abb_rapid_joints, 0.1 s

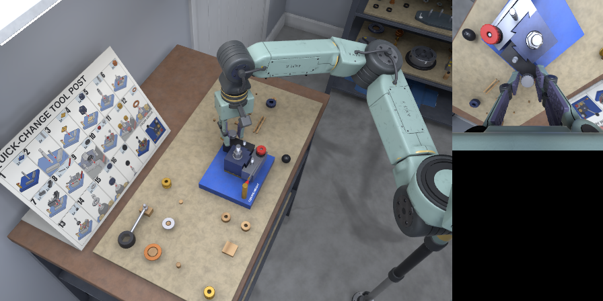R joints 56 104 -77 100 -73 100 -92, 711 -32 104, -1 0 -100, 65 76 0, 31. Torso joints 583. Base. Camera 421 551 906, 28 -53 -80, -87 -48 1
MoveAbsJ [56.0,103.8,-76.6,100.2,-73.4,100.4,-91.7], vmax, fine, tool0;
g_MoveTo 30.6;
Set_torso [583.2];
Set_base [0.0,0.0,0.0];

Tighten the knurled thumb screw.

MoveAbsJ [56.0,103.9,-76.5,100.1,-73.3,100.4,-91.8], vmax, fine, tool0;
g_MoveTo 38.4;
